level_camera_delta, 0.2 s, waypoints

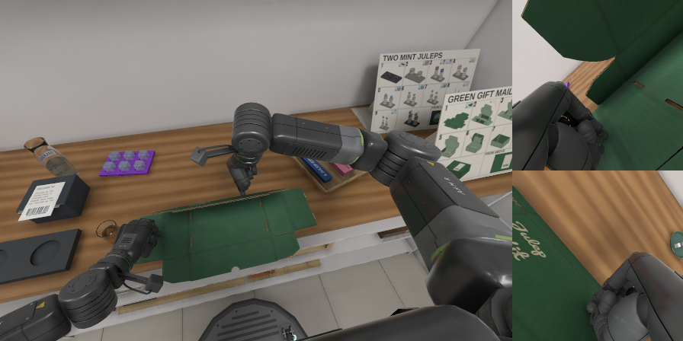R -30 462 314, 17 93 -33, -42 38 83, 0, tips 21 44 81, 18 46 124, 6 44 74, -10 40 66, -22 39 60. L -273 571 240, 1 92 39, -2 39 -92, 0, tips 21 -44 80, 17 -48 124, 6 -44 75, -10 -40 66, -22 -39 60. Base. Head -12 48. Camera 1384, 1 77 64, 100 -1 0

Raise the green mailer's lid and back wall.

R469528503504499503500t500500500i500501500m500500500r500500500l500500500 L499511498498500500500t500500501i499496500m500500500r500500500l500500500 B500500500
